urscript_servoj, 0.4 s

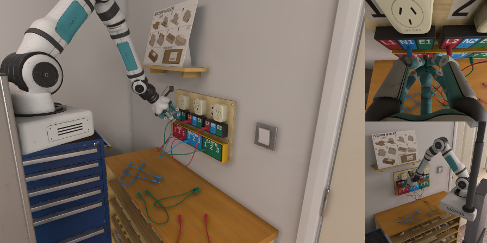R joints -4 33 118 58 -23 109, 673 -42 304, 64 -29 -71, -77 -29 -57, 16, tips 0 -18 147, 18 -6 147, 5 7 144, 12 -17 93, -9 -2 144. Torso joints 942. Camera -250 -697 593, 81 53 -26, 55 -84 2
servoj([-0.0678, 0.5825, 2.0662, 1.0193, -0.4038, 1.9050])
rq_move(230)
set_thumb([0.000, -0.018, 0.147])
set_index([0.018, -0.006, 0.147])
set_middle([0.005, 0.007, 0.144])
set_ring([0.012, -0.017, 0.093])
set_little([-0.009, -0.002, 0.144])
set_torso([0.942])

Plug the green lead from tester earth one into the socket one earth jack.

servoj([-0.0540, 0.5988, 2.0164, 1.1398, -0.3611, 1.7782])
rq_move(254)
set_middle([-0.002, 0.002, 0.138])
set_ring([0.013, -0.017, 0.093])
set_little([-0.002, 0.004, 0.139])
